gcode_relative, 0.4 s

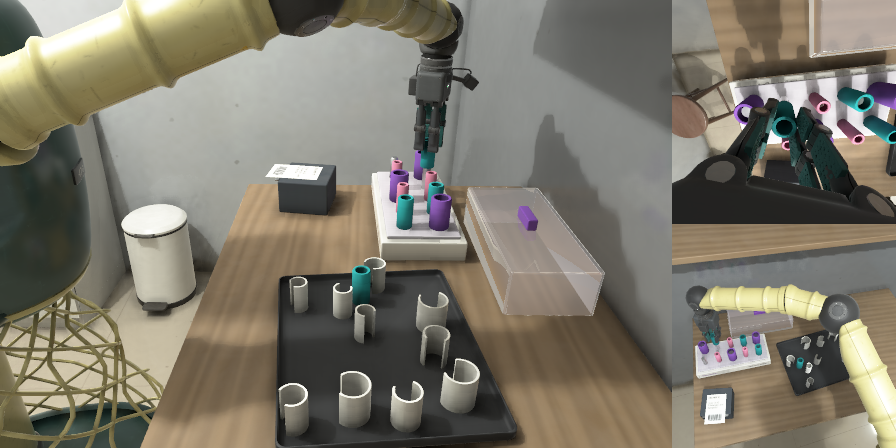R 865 131 162, -1 1 -100, -54 -84 0, 27. Base. Camera 488 -894 526, 15 87 -47, 99 -17 0

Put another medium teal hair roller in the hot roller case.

G91 G1 X-0.1 Y-0.2 Z-7.0 A0.0 B0.0 C0.0 S16.9
